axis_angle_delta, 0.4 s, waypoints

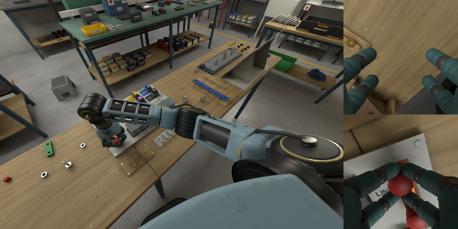R 470 53 931, 0 1 -100, 6 100 1, 1, tips 19 -9 129, 19 9 130, -19 8 130, -19 -9 130. L 334 401 1068, 0 -1 -100, -60 -80 1, 54, tips 18 36 131, 19 -35 131, -19 -36 131, -19 35 131. Base. Head -28 51. Camera 121 -33 1449, 55 -30 -78, -47 -88 0

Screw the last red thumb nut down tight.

right position: 0.0 0.0 0.1; rotation: 0.00 0.00 1.00 52.1; gripper: 2.5; thumb: -0.1 -1.0 0.2; index: 0.0 1.2 0.1; middle: 0.0 1.2 0.1; ring: 0.0 -1.1 0.1
left position: -0.1 0.0 0.0; rotation: 0.86 -0.48 0.14 0.1; gripper: 5.4; thumb: 0.1 0.0 0.0; index: 0.0 -0.1 0.0; middle: 0.0 0.0 0.0; ring: 0.0 0.0 0.0
base: 0.0 0.0 0.0
head: 0.1 0.0
